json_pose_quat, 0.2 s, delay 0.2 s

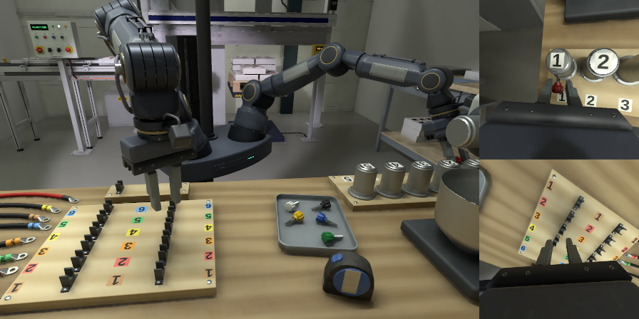R 505 -449 961, 0 0 -100, 0 -100 0, 27. L 773 263 927, 49 -4 -87, -54 -80 -26, 26. Camera 914 -628 1231, -69 59 -41, 65 76 1
{"right": {"position": [0.505, -0.449, 0.961], "rotation": [0.001, 1.000, 0.002, -0.001], "gripper": 0.027}, "left": {"position": [0.773, 0.263, 0.927], "rotation": [0.060, -0.916, 0.311, -0.244], "gripper": 0.026}}

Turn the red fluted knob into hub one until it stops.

{"right": {"position": [0.504, -0.450, 0.962], "rotation": [0.000, 1.000, 0.002, -0.001]}, "left": {"position": [0.771, 0.269, 0.926], "rotation": [0.056, -0.917, 0.311, -0.243], "gripper": 0.000}}
